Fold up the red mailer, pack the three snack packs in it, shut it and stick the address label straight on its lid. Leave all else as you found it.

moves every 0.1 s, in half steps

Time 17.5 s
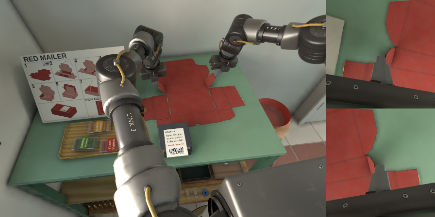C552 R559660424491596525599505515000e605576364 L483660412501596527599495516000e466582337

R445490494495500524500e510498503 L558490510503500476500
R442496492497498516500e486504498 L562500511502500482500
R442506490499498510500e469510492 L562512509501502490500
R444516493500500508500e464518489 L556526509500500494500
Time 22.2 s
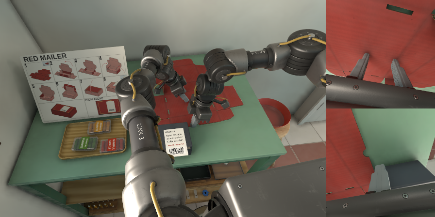C552 R523665353481598489518492402000e596584361 L520673402547588508484500599050e476600338

R499504504498500499500
hold
hold
R498514506
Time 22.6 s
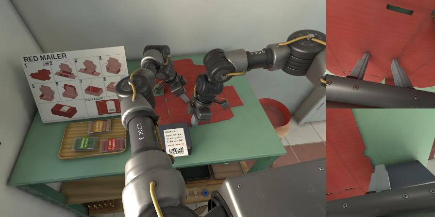C552 R523666353481598488517492402000e595584361 L520673402547588508484500599050e476600338

R494526506
R491534508500498500500
R491532508
R494530506
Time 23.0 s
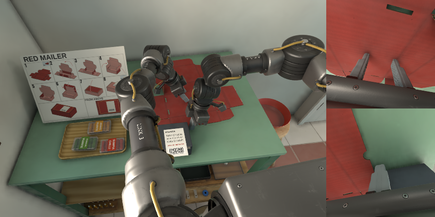C552 R522672354481598488518492402000e594588360 L520673402547588508484500599050e476600338

R496526507
R499516510
R498508512
R498502518
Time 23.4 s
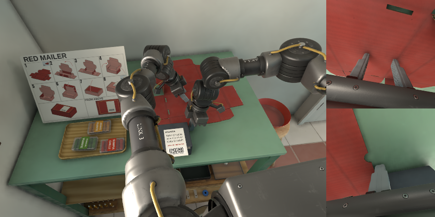C552 R521674355481598488518492402000e593590360 L520673402547588508484500599050e476600338

R497502522
R497502518
hold
R496492513
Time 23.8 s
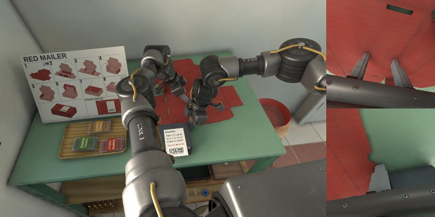C552 R521674357481597488518491402000e592590360 L520673402547588508484500599050e476600338

R496482513
R497472516
R497470518
R495468524
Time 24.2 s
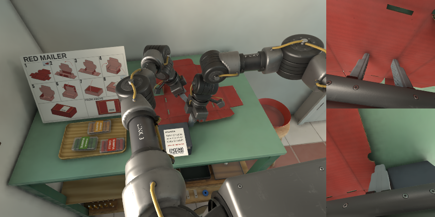C552 R521669358482597487519491402000e592587360 L520673402547588508485500599050e476600338

R496466528506502502500
R494466534510502503500
R493470536511502504500
R496482528
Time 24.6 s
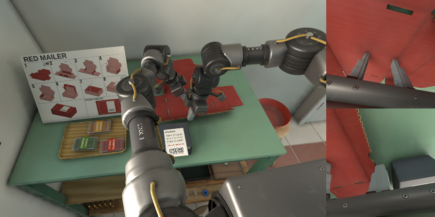C552 R521663361481598491518495402000e593582360 L520673402547588508485499599050e476600338

hold
hold
hold
R499512496
R502524482502502501500
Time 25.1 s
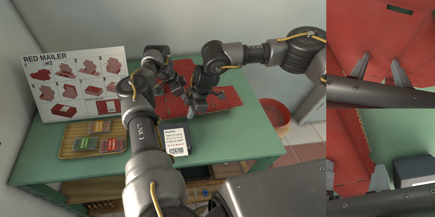C552 R520662362480598492518496402000e593582360 L520673402547588508485500599050e476600338

R504534472506502502500e509514505
R513536473514502502500e515516507
R546538485520504502500e544518514
R577540501526506504500e569520521
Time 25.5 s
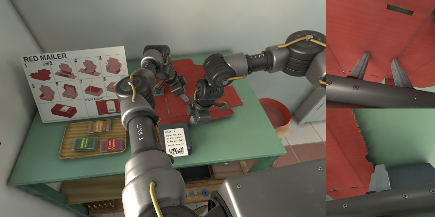C552 R524669356479598501516504401000e597586362 L520673402547588508485500599050e476600338

R574528517527506506500e566510518
R545520518527506506500e535510509
R514504523526506504500
R498502518525506501500
